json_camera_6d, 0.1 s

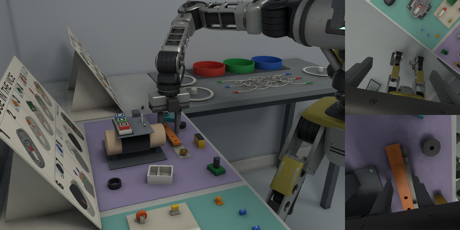R -9 46 951, 1 91 41, 95 -14 29, 38. L 286 -123 427, 1 91 41, -67 -30 68, 110. Base. Camera 454, -1 -91 -41
{"right": {"position": [-0.009, 0.046, 0.951], "rotation": [-0.318, -0.387, 0.865, 0.948, -0.135, 0.288], "gripper": 0.038}, "left": {"position": [0.286, -0.123, 0.427], "rotation": [-0.743, 0.276, -0.609, -0.669, -0.298, 0.681], "gripper": 0.110}, "base": [0.000, 0.000, 0.000]}

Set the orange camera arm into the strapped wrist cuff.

{"right": {"position": [-0.010, 0.047, 0.951], "rotation": [-0.318, -0.379, 0.869, 0.948, -0.136, 0.288], "gripper": 0.000}, "left": {"position": [0.286, -0.123, 0.427], "rotation": [-0.743, 0.276, -0.609, -0.669, -0.298, 0.681], "gripper": 0.110}, "base": [0.000, 0.000, 0.000]}
